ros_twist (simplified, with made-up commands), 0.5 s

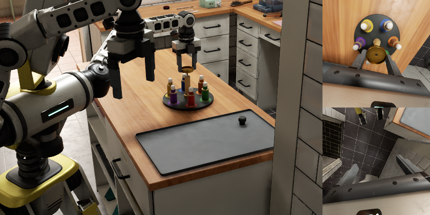R 404 5 432, 0 0 -100, 0 100 0, 110. L 38 759 154, 0 -1 -100, 51 86 -1, 55. Base. Camera 1071 -747 848, -56 71 -43, 80 60 -5

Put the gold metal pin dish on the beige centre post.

right_twist: {linear: {x: 0.000, y: 0.000, z: 0.000}, angular: {x: 0.00, y: 0.00, z: 0.00}}
right_gripper: {position: 0.110}
left_twist: {linear: {x: 0.000, y: 0.002, z: -0.003}, angular: {x: 0.01, y: 0.00, z: 0.01}}
left_gripper: {position: 0.045}
cmd_vel: {linear: {x: 0.000, y: 0.000}, angular: {z: 0.000}}
